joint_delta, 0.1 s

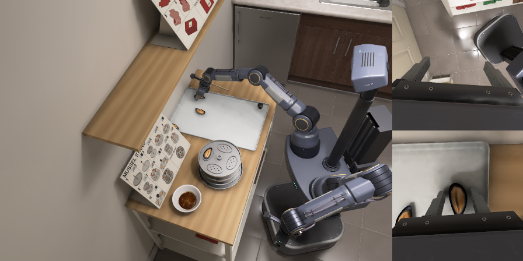R joints 45 53 8 43 -17 48 -13, 572 -667 23, 37 -18 -91, -44 -90 0, 52. L joints -6 2 -21 106 -16 65 -54, 377 342 181, 6 -6 -100, -70 -71 0, 110. Torso joints 513. Base. Camera 664 682 1503, -2 -59 -81, -98 16 -10

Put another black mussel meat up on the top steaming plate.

R500500500500500500500481 B500500500
